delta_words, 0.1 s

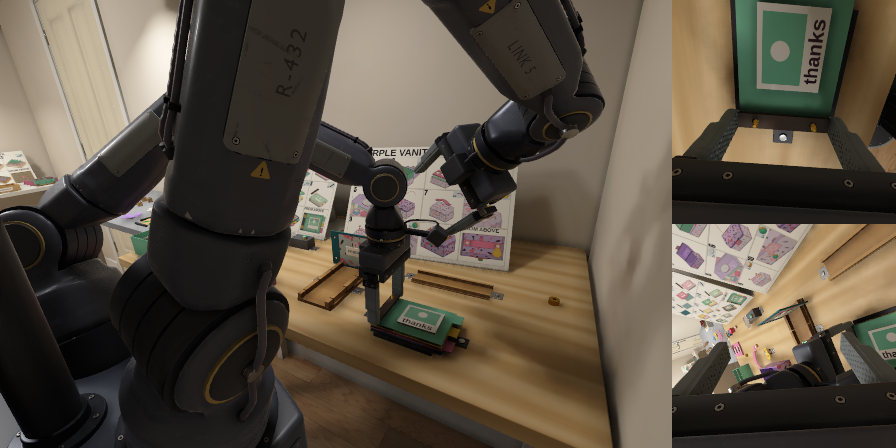R 160 146 515, -34 64 69, 28 77 -58, 110. L 68 333 497, -1 100 0, -56 -1 -83, 89. Base. Camera 369, -2 33 94, 100 7 0

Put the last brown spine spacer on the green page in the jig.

L down 4 tipaway 0 close 7 B500500500
